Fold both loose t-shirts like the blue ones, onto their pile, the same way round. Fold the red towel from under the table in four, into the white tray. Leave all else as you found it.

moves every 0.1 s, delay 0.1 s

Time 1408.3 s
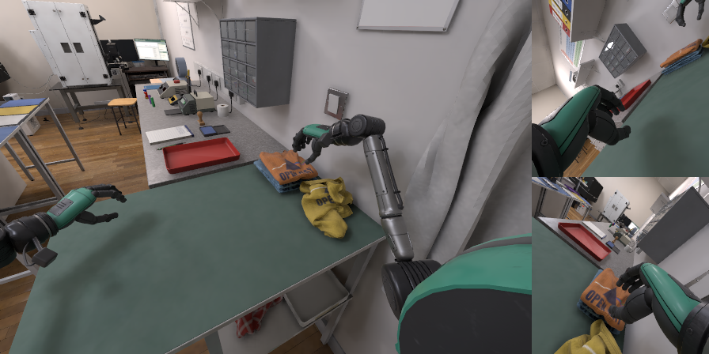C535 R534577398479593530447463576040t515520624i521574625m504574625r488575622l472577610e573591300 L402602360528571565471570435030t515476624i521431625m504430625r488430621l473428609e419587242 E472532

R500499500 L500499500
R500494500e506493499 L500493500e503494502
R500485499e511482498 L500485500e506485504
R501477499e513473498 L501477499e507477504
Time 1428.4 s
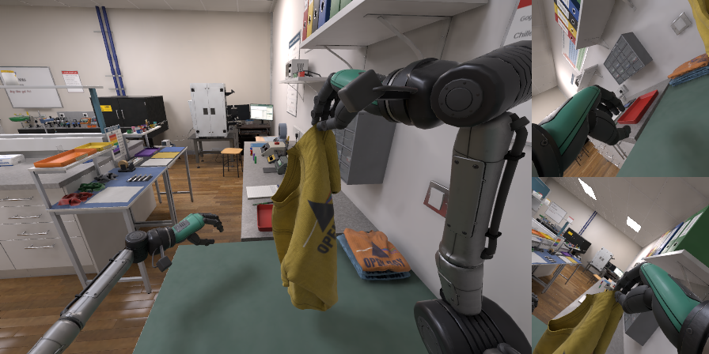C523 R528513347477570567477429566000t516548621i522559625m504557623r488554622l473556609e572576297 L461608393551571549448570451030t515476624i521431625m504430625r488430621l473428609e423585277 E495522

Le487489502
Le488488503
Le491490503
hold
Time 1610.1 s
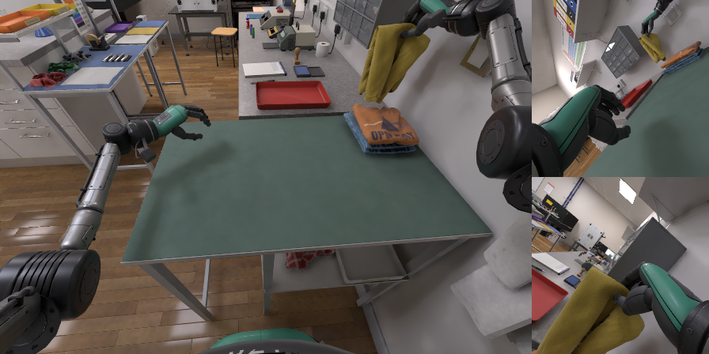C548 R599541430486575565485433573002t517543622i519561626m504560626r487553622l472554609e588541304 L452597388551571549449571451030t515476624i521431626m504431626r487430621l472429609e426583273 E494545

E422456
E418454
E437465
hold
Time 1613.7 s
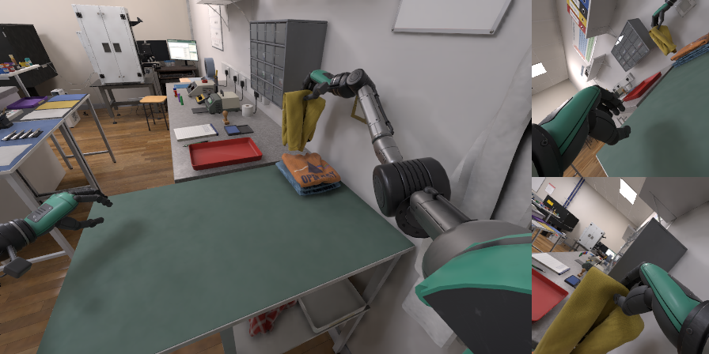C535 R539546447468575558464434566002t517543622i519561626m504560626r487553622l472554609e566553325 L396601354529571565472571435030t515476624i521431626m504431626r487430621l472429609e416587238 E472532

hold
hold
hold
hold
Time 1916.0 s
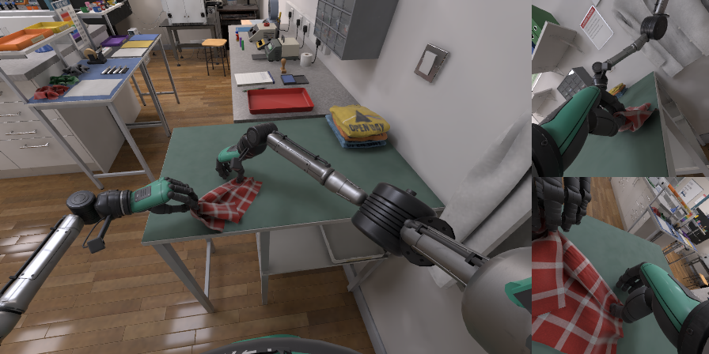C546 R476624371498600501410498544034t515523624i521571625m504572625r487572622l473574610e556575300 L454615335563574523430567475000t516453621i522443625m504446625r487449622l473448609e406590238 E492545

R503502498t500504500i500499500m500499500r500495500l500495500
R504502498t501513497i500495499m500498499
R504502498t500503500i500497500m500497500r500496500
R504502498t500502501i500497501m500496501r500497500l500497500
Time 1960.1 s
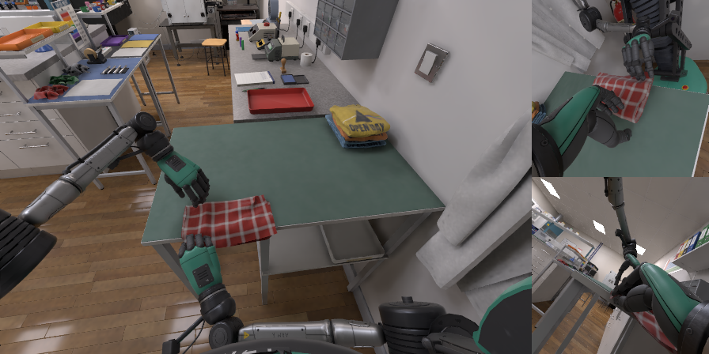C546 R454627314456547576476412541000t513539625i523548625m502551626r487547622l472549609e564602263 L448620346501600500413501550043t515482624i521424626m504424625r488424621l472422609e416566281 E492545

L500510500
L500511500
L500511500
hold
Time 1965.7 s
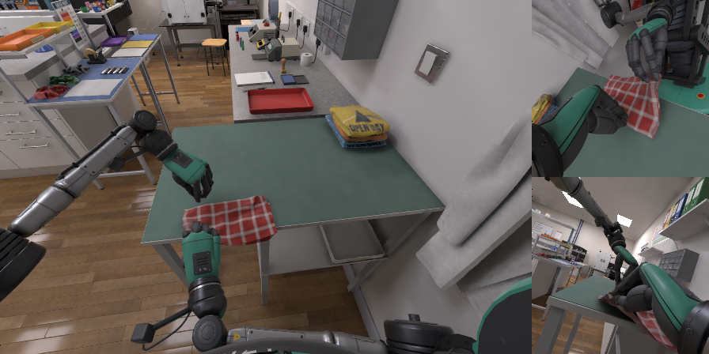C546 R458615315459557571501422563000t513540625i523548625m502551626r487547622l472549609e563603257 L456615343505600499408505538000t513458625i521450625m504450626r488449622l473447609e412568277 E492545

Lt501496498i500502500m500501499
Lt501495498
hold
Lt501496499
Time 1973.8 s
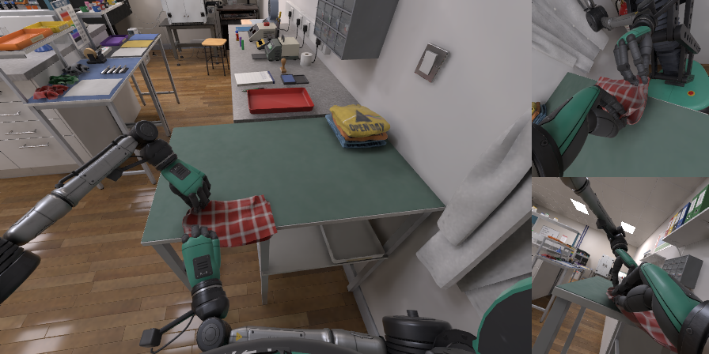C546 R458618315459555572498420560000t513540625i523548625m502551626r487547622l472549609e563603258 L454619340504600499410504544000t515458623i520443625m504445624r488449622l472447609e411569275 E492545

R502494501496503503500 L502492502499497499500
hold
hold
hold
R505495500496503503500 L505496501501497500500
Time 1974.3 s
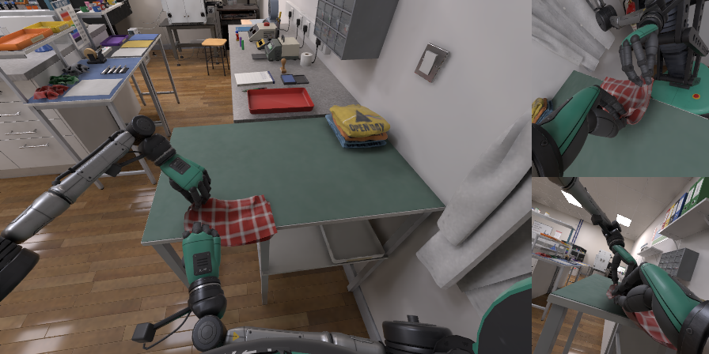C546 R458616315459557571502422563000t513540625i523548625m502551626r487547622l472549609e563604257 L455617340505600498409506541000t514458623i520443625m504445624r488449622l472447609e411569275 E492545

R510490501492506506500 L510491503501495501500
R512489502491507508500 L512488503500494501500
R512489502491507508500e502500494 L512488503500494500500
R512489502490507508500e501500495 L512489503500495500500
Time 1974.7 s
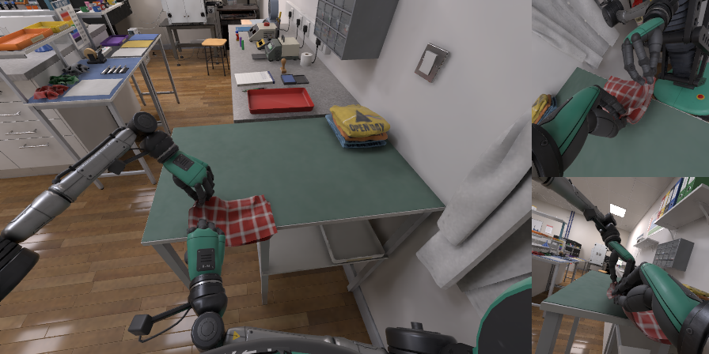C546 R461613316459560569512429570000t513540625i523548625m502551627r487547622l472549609e563604254 L458614341504600499407504535000t514458623i520443625m503445625r488449622l472447609e411569276 E492545

R512489502490507507500e500501492 L512489503500495501500
R512490502491507507500 L512489503501494501500
R512490502491507508500 L512490503501494500500
R514492502490508508500 L514492503500493500500
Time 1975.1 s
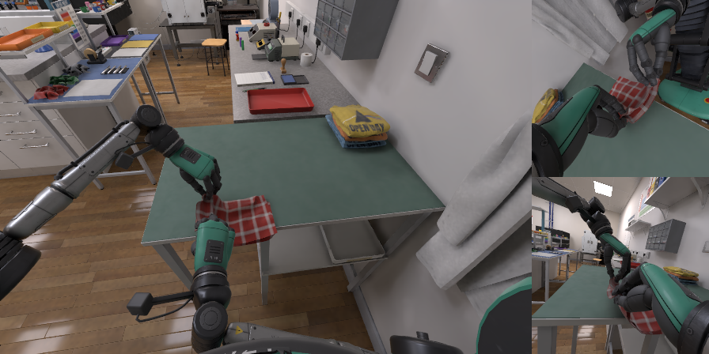C546 R467609317459565564527442577000t513540625i523548625m502551627r487547622l472549609e564605251 L463609342503600499404503528000t514458623i520443625m503445625r488449622l472447609e411568276 E492545

R516494503489508508500 L516495503500493501500
R518496503489508508500 L517496503501493502500
R519496503489508508500i496484492 L517496503501492502500
R518496502489508508500 L517496503501492501500
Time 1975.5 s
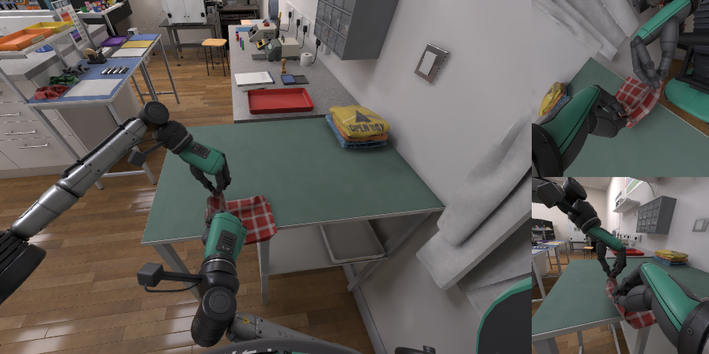C546 R474607318457570558542459581000t513540625i523548625m502552627r487547622l472549609e564605247 L470607344502600500402502517000t514458623i520443625m503445625r488449622l472447609e413569277 E492545

R518497502490508508500 L517497503500492501500
R518502502490507508500m503487493e504500494 L518501502500493502500
R519506503491507507500 L518506503501494502500
R520508503491507506500 L518509503501495502500
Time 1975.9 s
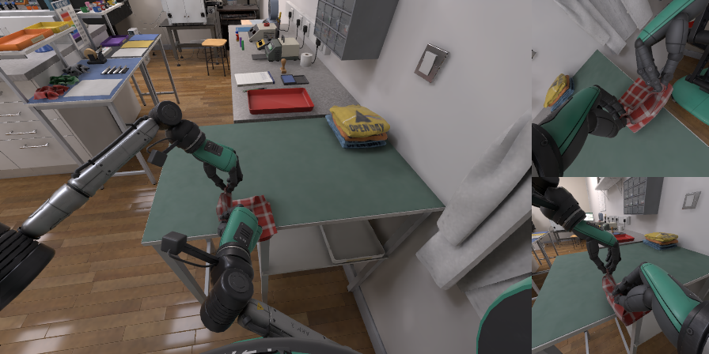C546 R481606319454572552555478580000t512541625i522550625m503553628r487547622l472549609e565605243 L478606345499600500400499506000t514458623i520443625m503445625r488449622l472447609e415570278 E492545

R520508502491506507500e510499497 L518509503500495502500
R519508502491506507500e512499499 L517509503500495502500e508500505
R519509503492506506500 L517509503501495502500
R516510502495504503500 L514510503501495502500
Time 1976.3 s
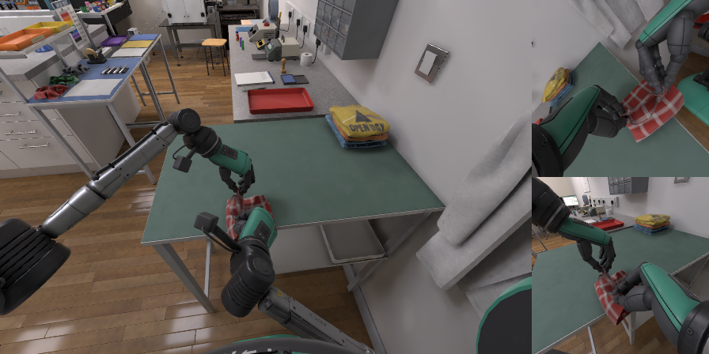C546 R490609320451574546564495577000t513541625i522550625m505553628r487547622l472549609e568605241 L485610346496600500400496498000t514458623i520443625m503445625r488449622l472447609e419570280 E492545

R513512501 L512512502500496502500
R512513500 L511512502500496502500
R512512501 L511512502501496502500
R512512501 L511513502501496501500
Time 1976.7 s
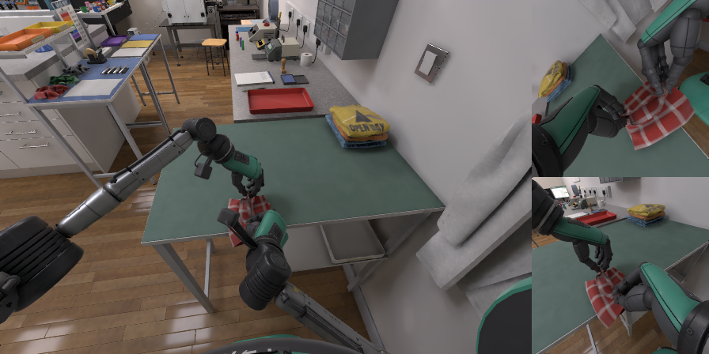C546 R496614321450574545567500574000t513541625i522550625m505553628r487547622l472549609e573604239 L491615347493600499401493492000t514458623i520443625m503445625r488449622l472447609e423572281 E492545

R511512500 L509512501500496501500
R507508500 L505507501
hold
hold
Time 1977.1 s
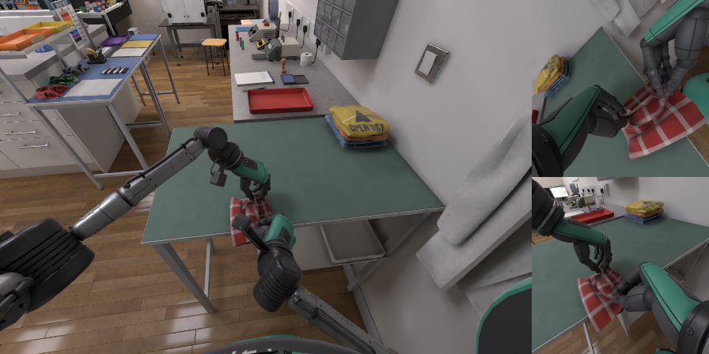C546 R500619322450574545567500574000t513541625i522550625m505553628r487547622l472549609e578603237 L495620347492600499401492487000t514458623i520443625m503445625r488449622l472447609e425573281 E492545

hold
hold
hold
R502502499 L502502501500500502500
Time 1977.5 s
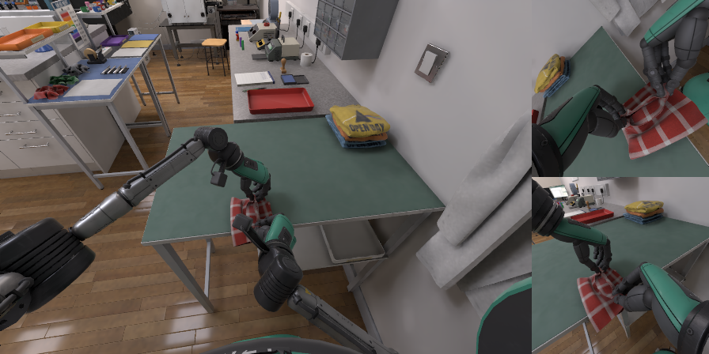C546 R500619322450574545567500574000t513541625i522550625m505553628r487547622l472549609e578603237 L495620347492600499401492487000t514458623i520443625m503445625r488449622l472447609e425573281 E492545

R504503499 L503504502500500503500
R506504499 L504505503500500504500
R505504499 L504504503500500503500
R503502499 L502502503500500502500
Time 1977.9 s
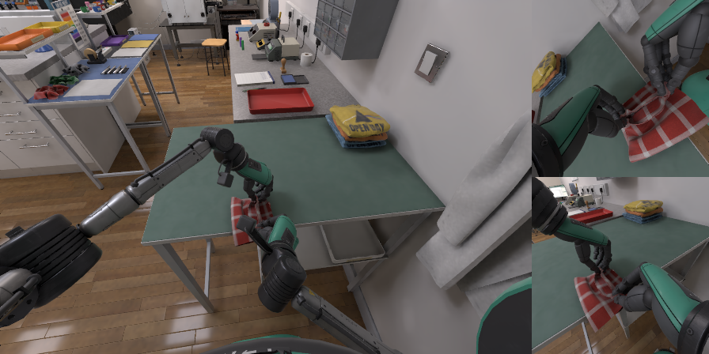C546 R502620322450574545567500574000t513541625i522550625m505554628r487547622l472549609e579602237 L497622348487599499402487487000t515458623i521443625m504445625r488449622l472447609e428573282 E492545

hold
hold
hold
L500500501t503479490i499514494m501506497r500499500l500499501
L502500501t502489496i500508497m501502499r500496500l500496501
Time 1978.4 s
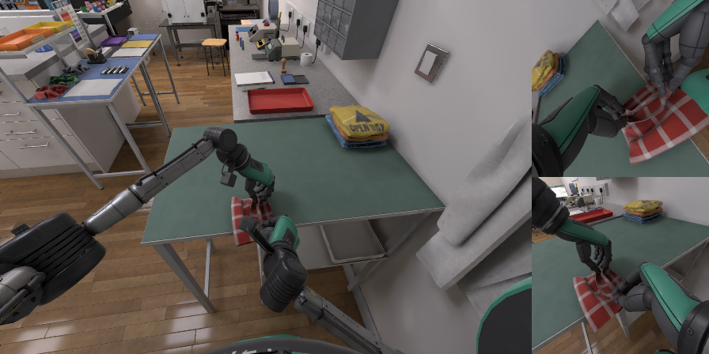C546 R502620322450574545567500574000t513541625i522550625m505554628r487547622l472549609e580602236 L497622348486599498402486486000t515458623i521443625m504445625r488449622l472447609e429572283 E492545

L503499502t501507500i501496499m500493500r500488500l500490500
L504498502t500507501i501498500m500496500r500493500l499493500
L506496502t500513501i500492500m500492500r500492499l500494500
L507494502t500514502i500489501m500490501r500492500l500492500
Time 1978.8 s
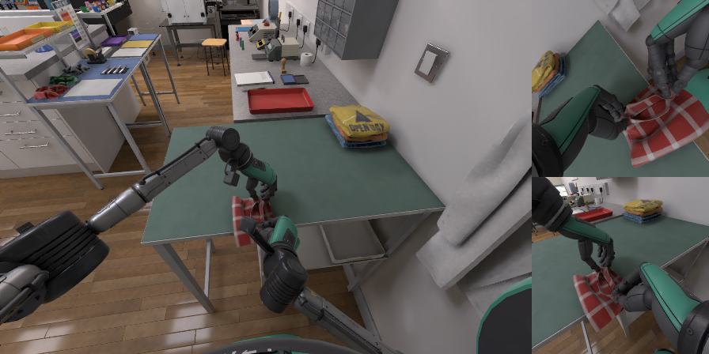C546 R502620322450574545567500574000t513541625i522550626m505553628r487547622l472549609e580602236 L499621349486599499402486486011t515466624i521440625m504439625r488440622l472439609e431572284 E492545

L508492502t500510501r500491500l500492500
L508492503t500502500i500499500m500499500r500497500l501496500
L507490505t500504500i500497500m500497500r500495500l501493500
L507487507m500497500
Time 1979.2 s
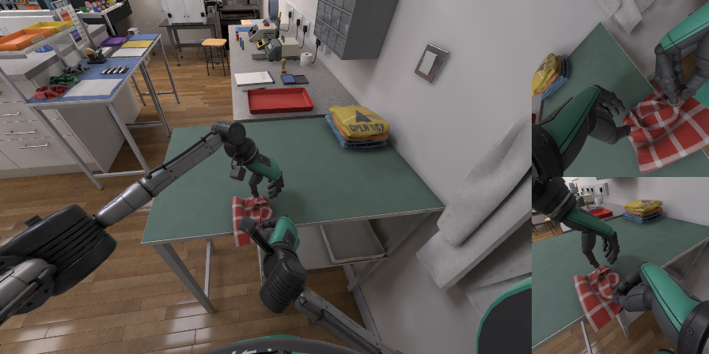C546 R502620322451574545567500574000t513541625i522550626m505553628r487547622l472549609e580602236 L502618350486599499402486486026t515474624i521432625m504433625r488433621l472432609e433571285 E492545

L507486508r500496500
L506486509t500501500l500499500
L500483512501499496500t500503500i500497500m500496500r500496500l500497500
L494480514501498493500i500497500
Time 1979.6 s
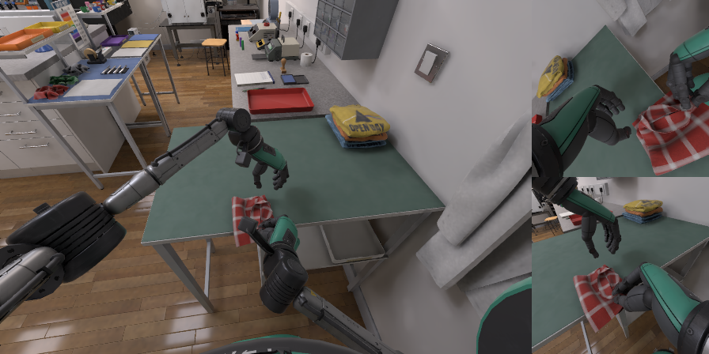C546 R502620322451574545567500574000t513541625i522550626m505553628r487547622l472549609e580602236 L505612354487599499402487486034t515478625i521429625m504429625r488428622l473426609e437567288 E492545

L490478516501498491500
L490479515501498491500
L494488509
L499496503
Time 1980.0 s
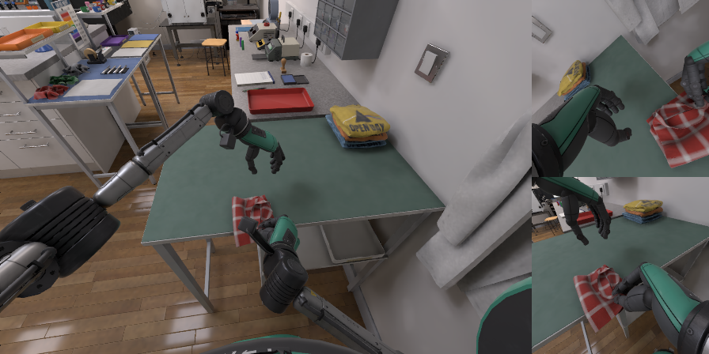C546 R502620322451574545567500574000t513541625i522550626m505553628r487547622l472549609e580602236 L502603360500600500401500483039t515480625i521426626m504425625r488425622l473423609e435565289 E492545

L501499500501500500500
hold
hold
hold
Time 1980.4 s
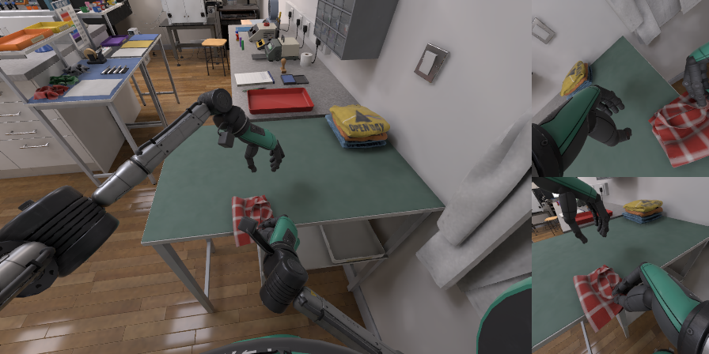C546 R502620322451574545567500574000t513541625i522550626m505553628r487547622l472549609e580602236 L502603361500600501401500483039t515480625i521426626m504425625r488425622l473423609e435565289 E492545

hold
R502499501t505528487i497484493m500488493r500501500l500501500
R503499502t504517493i498491496m500492495r500503500l500503500
R504499503t503500499i499507501m499503498r500506499l500508500 L500500500
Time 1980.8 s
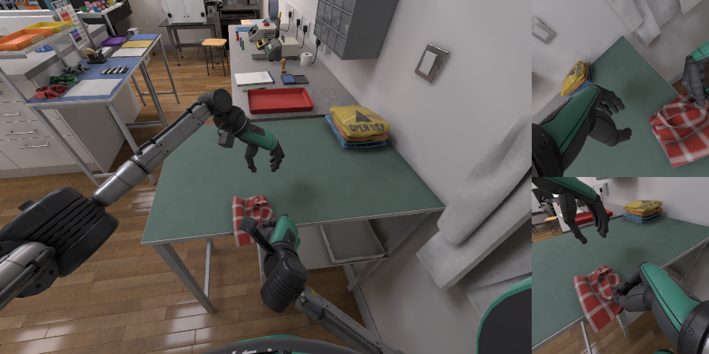C546 R503620322451574545567500574000t513541625i523550625m504554628r487547622l472549609e580602236 L502603361500600501401500483039t515480625i521426626m504425625r488425622l473423609e435565289 E492545

R505499502t502500500i498503500m500498498r500505500l500505500
R506499500t503494500i499510501m500504498r500508500l500508500
R507499498t503487500i499512498m500510498r500511501l500509500e509497500
R508498497t502484499i499519498m500513498r501509500l500512500
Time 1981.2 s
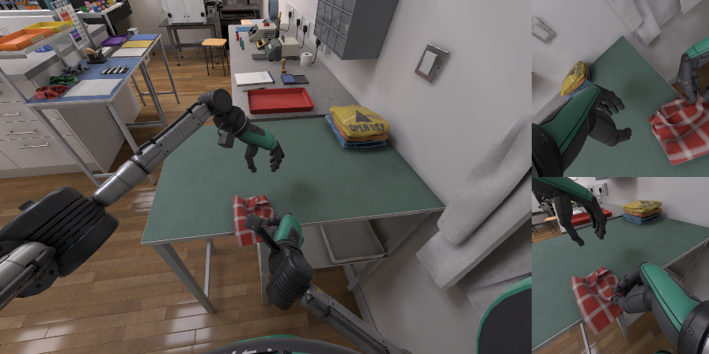C546 R505620323450574545567500574004t515538624i521557626m504556625r487555621l472558609e582602236 L502603361500600501401500483039t515480625i521426626m504425625r488425622l473423609e435565289 E492545

R508498496t500499500i500500499m500501500r500502500l500502500
R509497493t499499500i500499501m500501501r500504500l500503500
R510497490t499496500i500501501m500505501r500509500l500507500
R511496488i500506500m500508500l500509500
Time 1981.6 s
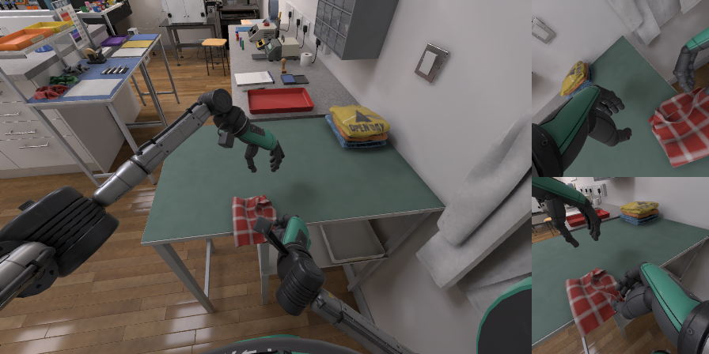C546 R510619319450574545567500574021t515529624i521565626m504565625r487565621l472567609e588599234 L502603361500600501401500483039t515480625i521426626m504425625r488425622l473423609e435565289 E492545

R510497488t500498500i500501500m500502500r500502500l500502500
R506499490504496497500t500496500i500504500m500504500r500504500l500504500
R501502493508493493500t500491500i500509500m500509500r500509500l500509500
R499503494510493491500t500489500i500511500m500511500r500511500l501510500
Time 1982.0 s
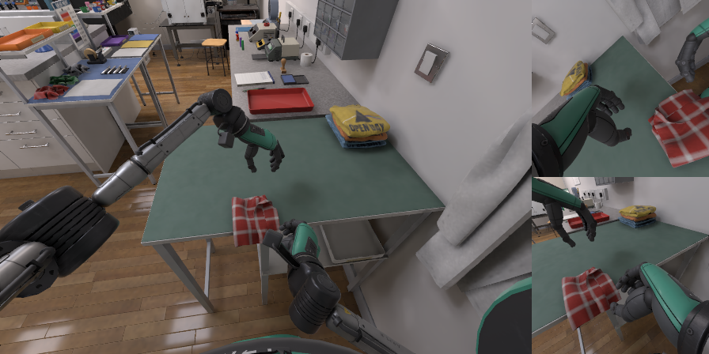C546 R512618315452574547563492578035t515522624i521572626m504572625r488573622l472575610e593596231 L502603361500600501401500483039t515480625i521426626m504425625r488425622l473423609e435565289 E492545

R499504494510492491500l500507500
R500503494510492492500
R500503494510492492500e513492504
R500504494510492492500e512493505
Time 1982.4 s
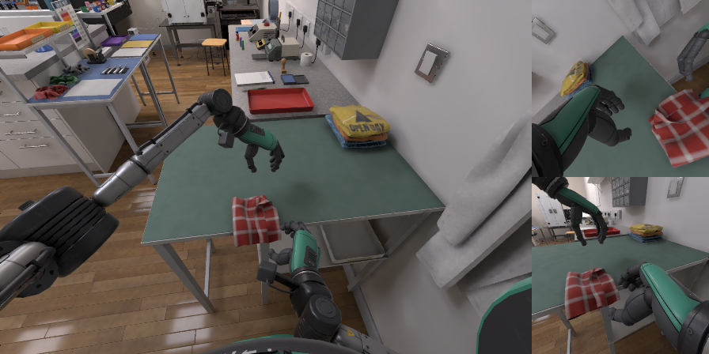C546 R512620313455573552553474581050t515515624i521579626m504580625r487580621l472582610e597594231 L502603361500600501401500483039t515480625i521426626m504425625r488425622l473423609e435565289 E492545

R499504495511492492500e510494503
R499504494510492492500e509494502
R500503494510493491500e508494503
R500503494510493491500
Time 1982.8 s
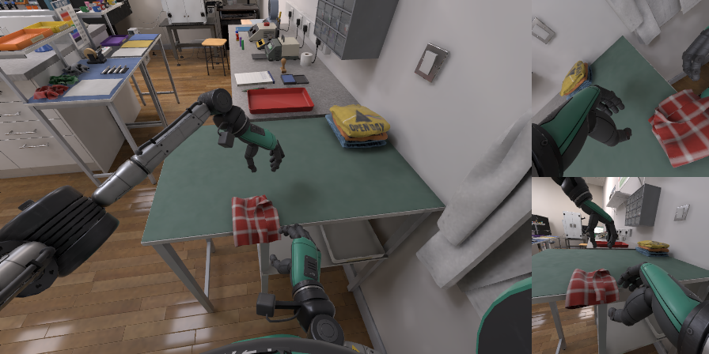C546 R512621311458570558538456581050t515514624i521579626m504580625r487580621l472582610e602591232 L502603361500600501401500483039t515480625i521426626m504425625r488425622l473423609e435565289 E492545

R500503495510492492500t500498500i500502500m500502500r500502500l500503500
R499505497510492492500t500492500i500508500m500508500r500508500l500508499
R498505498510492492500
R497505498510492492500
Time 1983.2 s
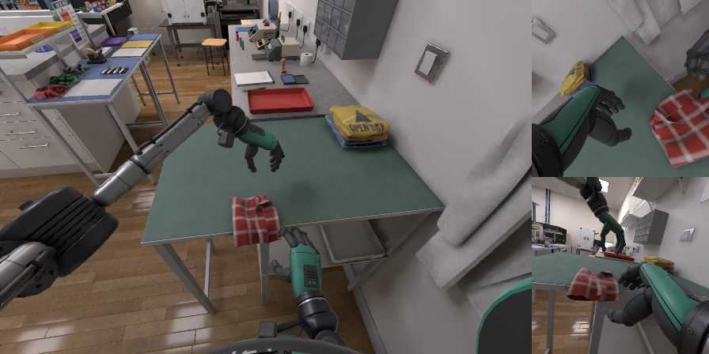C546 R512623309460565565520437575062t515508624i521586626m504586625r487586622l472588609e605588235 L502603361500600501401500483039t515480625i521426626m504425625r488425622l473423609e435565289 E492545

R497505499510492492500
R498505499510492491500
R498505499510492491500
R498506499510493492500
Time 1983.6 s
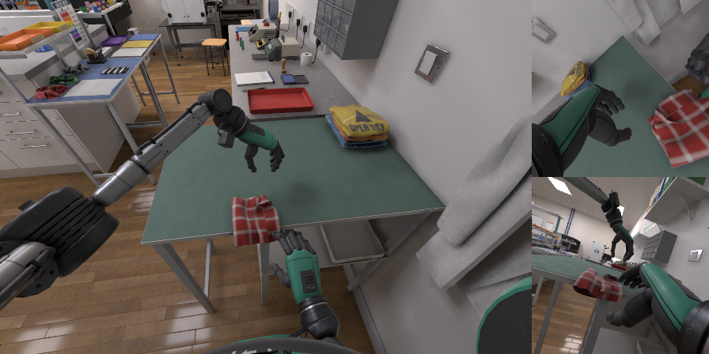C546 R511625309461561569504426567066t515507624i521587626m504587625r487588621l472589609e607587237 L502603361500600501401500483039t515480625i521426626m504425625r488425622l473423609e435565289 E492545

R498506498510492492500
R498505499510492492500
R498505499510492492500
R498505499510492492500
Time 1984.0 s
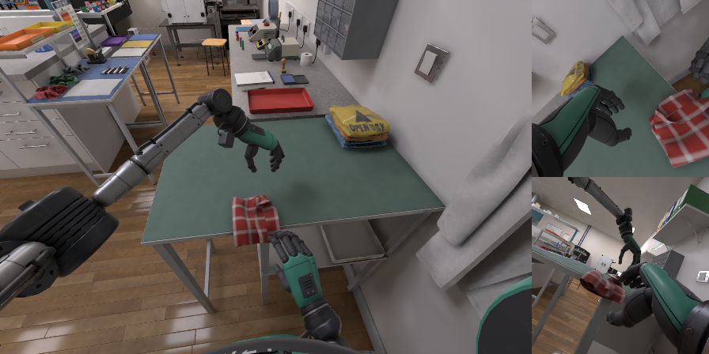C546 R510627309459555573488417555066t515507624i521587626m504587625r487588621l472589609e608587240 L502603361500600501401500483039t515480625i521426626m504425625r488425622l473423609e435565289 E492545

R498505499509493492500
R499503499506496495500
hold
R500500500
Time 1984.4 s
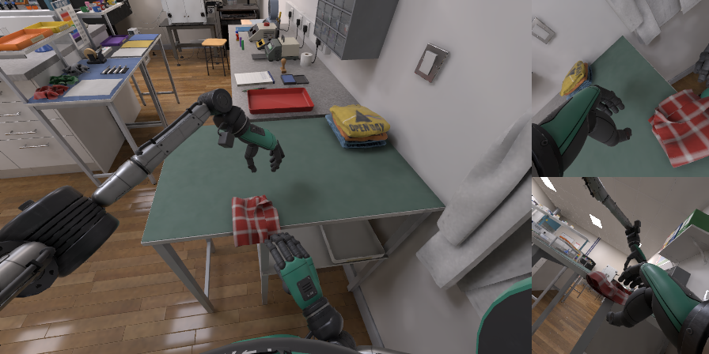C546 R509629308458550576476413544066t515507624i521587626m504587625r487588621l472589609e608586243 L502603361500600501401500483039t515480625i521426626m504425625r488425622l473423609e435565289 E492545

hold
L499500498t500496500i500503500m500503500r500503500l500501500
L496502489499501502500t500493500i500509500m500509500r500508500l500507500
L493505479499501505500i500505500m500511500r500511500l500511500
L491505474499501506500t500495500i500506500m500506500r500505500l500506500
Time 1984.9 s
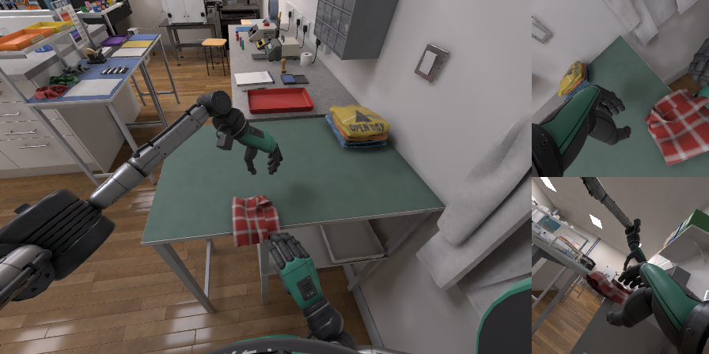C546 R509629308458550576476413544066t515507624i521587626m504587625r487588621l472589609e608586243 L500604357497600500401498484029t515475625i521431626m504431626r488430622l473428610e433566288 E492545

L491505473499502506500t500495500i500504500m500504500r500504500l500504500e481504492
L491506473499502506500t500494498i500504499m500501499
L492506475499501506500t500498500i500503500m500503500r500502500l500503500
L494508478498501505500t500496500i500505500m500505500r500505500l500506500
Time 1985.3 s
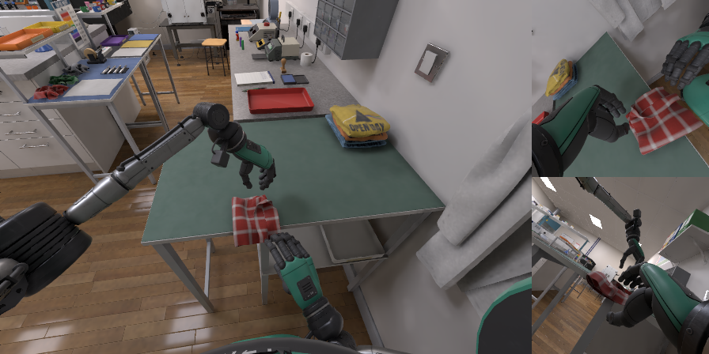C546 R509628308458550576476413544066t515507624i521587626m504587625r487588621l472589609e608586243 L496607345487599499402487486017t515469624i521437625m504437625r488436622l473434610e424569283 E492545

L495510481498501505500t500498500r500505500
L496511483499500505500t500496500i500506500m500505500r500505500l500506500
L497511483499500505500t500496500i500505500m500505500r500505500l500506500
L497511482499500504500i500506500m500505500r500505500l500506500
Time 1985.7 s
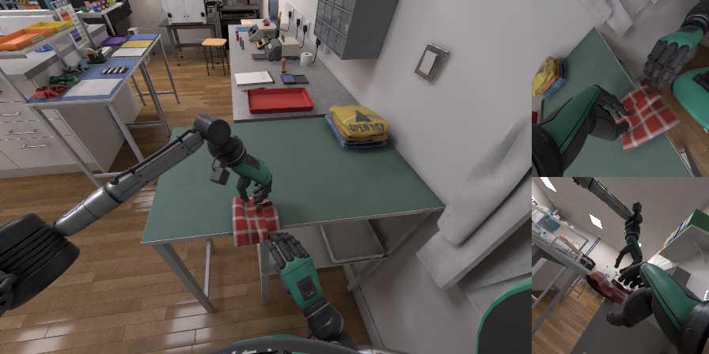C546 R509628308458550576476413544066t515507624i521587626m504587625r487588621l472589609e608586243 L494611336480598498403480487007t515465624i521443626m504443626r488442622l472442610e421571280 E492545

L497511484499500504500t500496500i500506500m500506500r500505500l500506500
L498510490t500496500i500505500m500505500r500505500
L499509496500500501500t500496500
L500508499t500496500
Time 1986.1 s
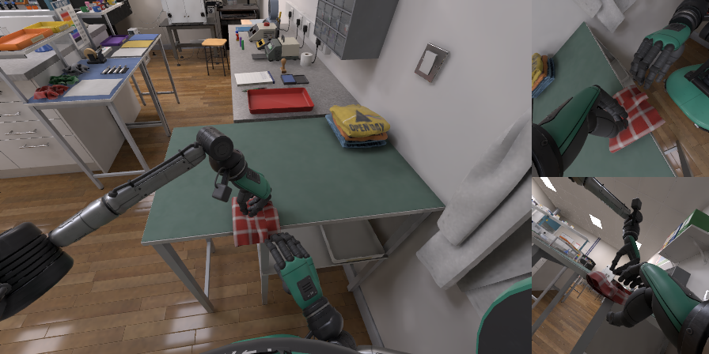C546 R509628309458550576476413544066t515507624i521587626m504587625r487588621l472589609e608586243 L493615332476597497404476487000t515461624i521448626m504449626r487448622l472447610e419572279 E492545

L501508499t500497499i499503499m500501499
L501509499t501487495i499508497m500503498
L501509500t502479491i499512494m501505497
L500510500t502485494i499509496m500503498
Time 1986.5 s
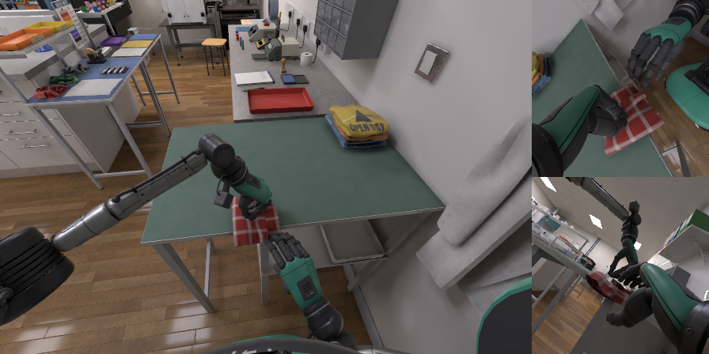C546 R509628308458550576476413544066t515507624i521587626m504587625r487588621l472589609e608586243 L493620331476597497404476487000t515457623i522450626m504451624r488449622l472448610e419574277 E492545

L501510500t501496499i499504498m500501500
L505506501t500501500i499502499m500500501
L510501502t501495499i499508498m500503500r500504500l500504500
L512499502t502484493i498514495m501506497
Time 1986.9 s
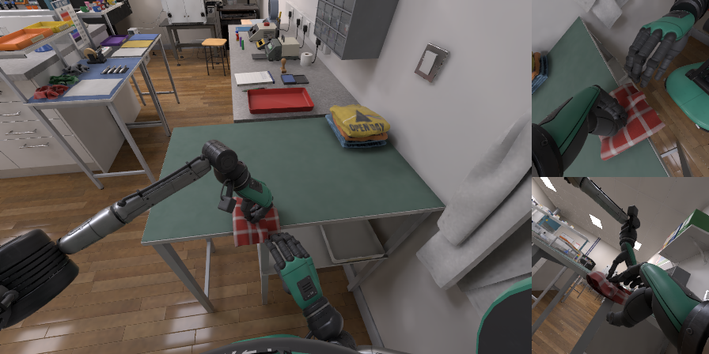C546 R509628308458550576476413544066t515507624i521587626m504587625r487588621l472589609e608586243 L495623332476597497404476487000t515458624i521448626m504451625r487449622l472448610e421575277 E492545

L512500502t504474488i498518492m501508496
L512500502i498518492
L512499502
L512499501
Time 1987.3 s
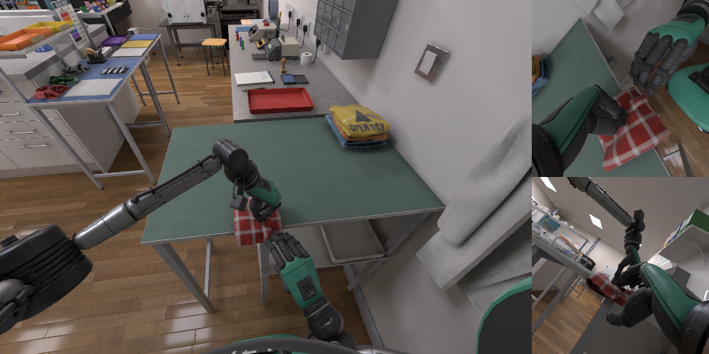C546 R509628308458550576476413544066t515507624i521587626m504587625r487588621l472589609e608586243 L500623333476597497404476487000t515455623i523450625m505452625r488453622l472451610e426575280 E492545

L512500501
L511501502
L511500502
L512500502
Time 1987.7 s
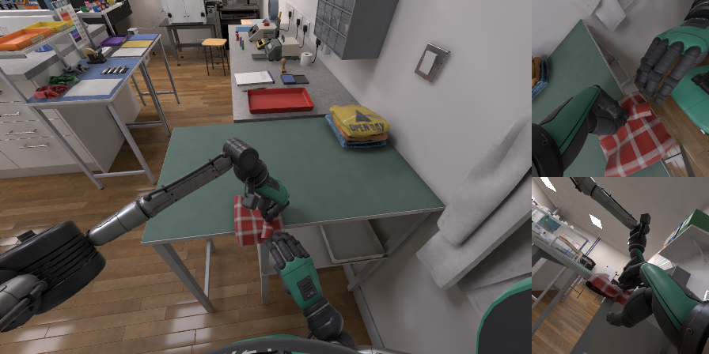C546 R509628308458550576476413544066t515507624i521587626m504587625r487588621l472589609e608586243 L505623333476597497404476487000t515455623i523451625m505452625r488453622l472451610e429575281 E492545

L512500502
L512500502
L512500502
L512500501
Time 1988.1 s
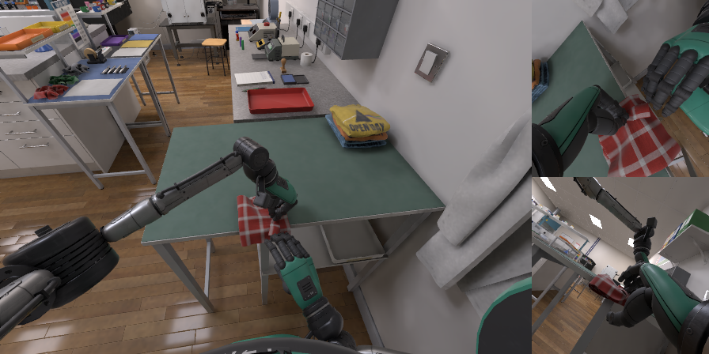C546 R509628308458550576476413544066t515507624i521587626m504587625r487588621l472589609e608586243 L510623334476597497404476487000t515455623i523451625m505452625r488453622l472451610e433575283 E492545

L511499502t504476488
L508493507500499498500
L505486512501498496500
L503483514501498495500
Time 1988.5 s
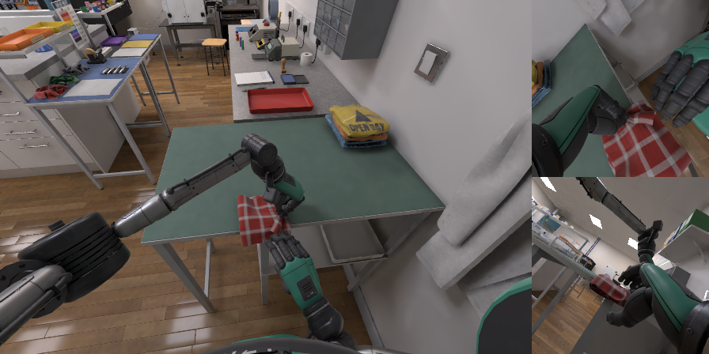C546 R509628308458550576476413544066t515507624i521587626m504587625r487588621l472589609e608586243 L514621337478597497404478486000t515455623i523451625m505452625r488453622l472451610e437574284 E492545

L503483513501499495500
L504482513501499495500
L503483514501499496500
L498484518501499495500
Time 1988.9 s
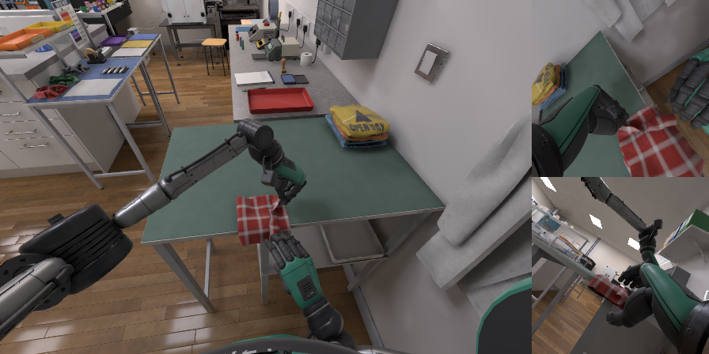C546 R509628308458550576476413544066t515507624i521587626m504587625r487588621l472589609e608586243 L516612343486599498402486484000t515455623i523451625m505452625r488453622l472451610e439571287 E492545

L493486520501500494500t502490496i497506497m500501498r500496500l500496500
L490486521501500494500t502491497i497505498
L490487522501500494500t501495498i498504498m499500499
L491487522501500494500t500497498i500505498
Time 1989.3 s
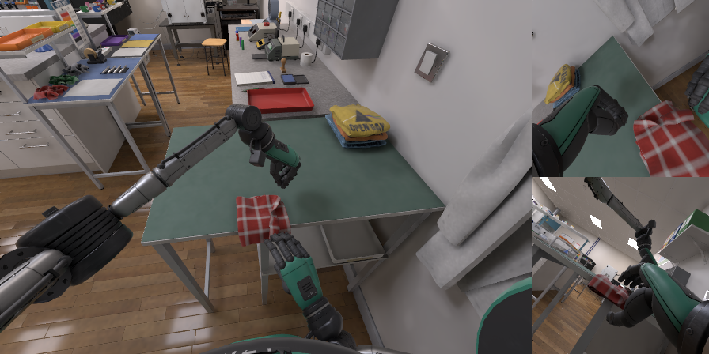C546 R509628308458550576476413544066t515507624i521587626m504587625r487588621l472589609e608586243 L514607351494600499402494483000t515456623i521448626m505451625r488450622l472448610e439569288 E492545

L492487520501500495500t500501499i500503499m499500500
L494492512501500497500i500502499
hold
hold
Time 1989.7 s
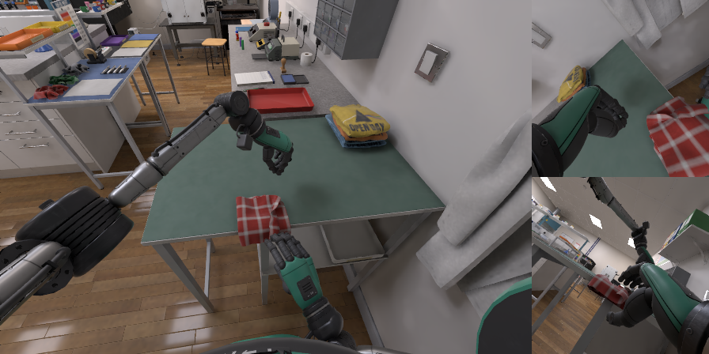C546 R509628308458550576476413544066t515507624i521587626m504587625r487588621l472589609e608586243 L511603358500600500401500484000t514458623i522449626m503451625r488449622l472448610e440566289 E492545

hold
L494504488500500496500i500501500m500499500r500499500l500499500e483509491
L488508476501501492500t500503501i500497501m501496501r500496500l500496500
L484509470501501491500t500507501i500493500m500493500r500493500l499493500
